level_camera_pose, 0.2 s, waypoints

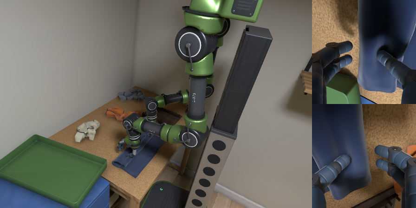R 21 884 1070, -38 90 22, -78 -44 44, 38, tips 0 -30 146, 12 24 147, -12 25 147. L -71 886 879, -38 90 22, 78 44 -45, 37, tips 0 28 146, 12 -25 147, -12 -25 147. Base. Camera 939, 7 52 85, 99 -13 0
R505721517462590522422456544038t500500500i500500500m500500500 L482721470462590522578544455037t500500500i500500500m500500500 B500500500

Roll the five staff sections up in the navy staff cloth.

R503721519460589523423454544038t500501500m500499499 L479722471459588524577547456037t500500501
